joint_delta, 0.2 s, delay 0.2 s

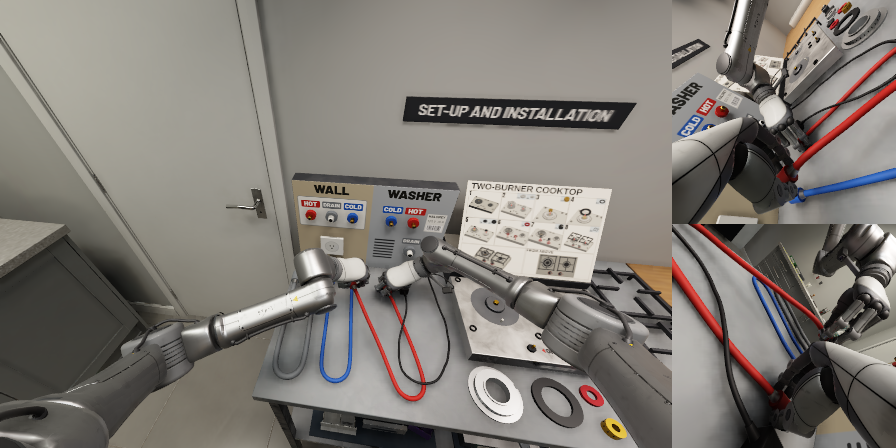R joints 53 33 -62 65 112 -54 -103, 684 -88 879, 28 25 -93, -43 90 12, 22, tips 15 28 135, 26 66 136, 7 66 136, -11 44 71. L joints 33 29 -52 108 24 -56 -1, 628 28 968, 37 5 -93, -42 90 -12, 19, tips 15 -31 134, 26 -66 136, 6 -66 135, -11 -47 60. Torso joints 880. Base. Camera 141 12 1591, 77 11 -62, 14 -99 0

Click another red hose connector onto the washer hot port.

R507506490507512504503482t504538484i497481492m499485491r500500495 L501507503508506497500485t503463484i496521492m500518491r500501501 T499 B500500500
